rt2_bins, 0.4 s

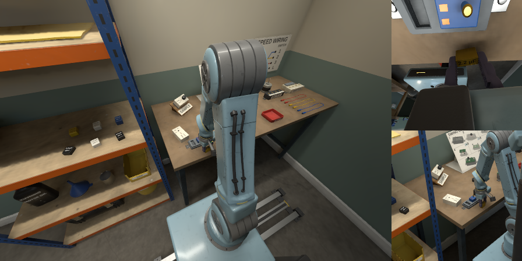R 374 -67 28, -1 0 -100, 16 -99 0, 35. Camera 14 151 595, 64 -29 -71, -42 -91 0

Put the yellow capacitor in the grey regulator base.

0 130 129 151 128 128 142 171
